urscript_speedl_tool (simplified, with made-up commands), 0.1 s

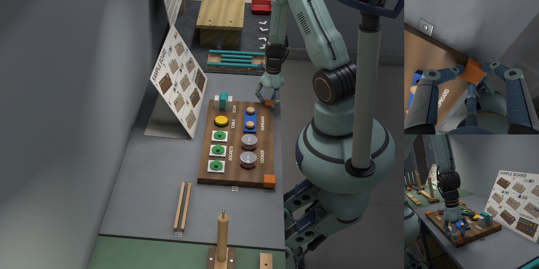R 277 1185 1615, 0 100 0, 99 0 -10, 38, tips 0 -24 146, 26 14 146, -24 14 146. Base. Camera 1982, 0 64 77, 100 0 0

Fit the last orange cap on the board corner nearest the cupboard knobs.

speedl(in_tool([0.000, 0.000, 0.030, 0.00, 0.00, 0.00]), a=5)
rq_move(213)
set_thumb([0.000, 0.000, 0.000])
set_index([0.000, 0.000, 0.000])
set_middle([0.000, 0.000, 0.000])
set_base([0.000, 0.000, 0.00])
